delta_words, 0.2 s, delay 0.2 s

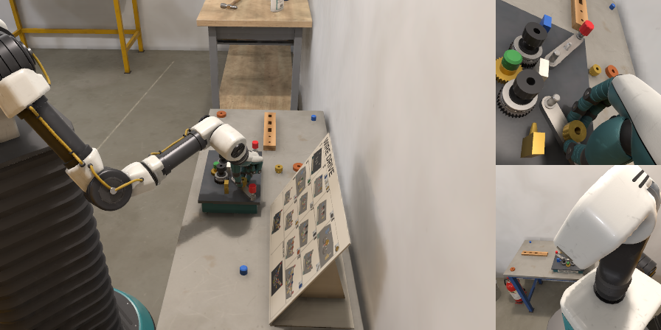R -18 809 1091, -1 100 1, 45 0 89, 18, tips 14 31 124, 24 64 125, 6 65 125, -10 40 59, -21 40 54. Base. Camera 1696, 0 57 82, 100 0 0

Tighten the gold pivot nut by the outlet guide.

R away 1 cw 50 tipright 1 close 15t504514496i499492497m500494497r500501497l500501498 B500500500
